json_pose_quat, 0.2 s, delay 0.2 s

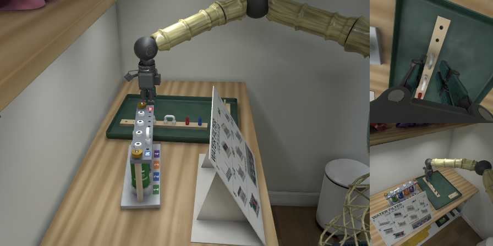R 925 -322 891, 0 0 -100, -12 -99 0, 32. Base. Camera 815 1047 1557, -2 -88 -48, -100 2 0
{"arm": {"position": [0.925, -0.322, 0.891], "rotation": [0.002, -0.998, 0.061, 0.001], "gripper": 0.032}, "base": [0.000, 0.000, 0.000]}

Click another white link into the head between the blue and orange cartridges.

{"arm": {"position": [0.925, -0.320, 0.886]}}
